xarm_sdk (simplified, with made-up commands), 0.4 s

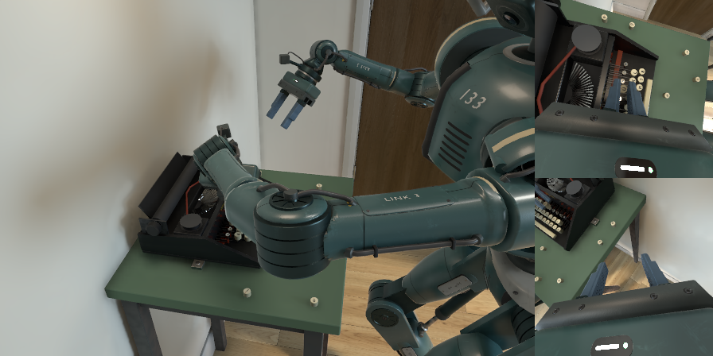R 492 -318 901, 49 48 -73, 71 -71 1, 60. L 518 -25 875, 0 -60 -80, -100 0 0, 13. Base. Camera 282 700 1444, 19 -79 -58, -98 -22 -3
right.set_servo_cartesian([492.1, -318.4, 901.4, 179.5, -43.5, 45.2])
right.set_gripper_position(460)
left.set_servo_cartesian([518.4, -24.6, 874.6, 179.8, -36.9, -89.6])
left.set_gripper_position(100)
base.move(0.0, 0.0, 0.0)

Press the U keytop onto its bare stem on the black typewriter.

left.set_servo_cartesian([519.1, -24.9, 860.9, 179.8, -36.9, -89.6])
left.set_gripper_position(0)
base.move(0.1, -0.2, 0.0)
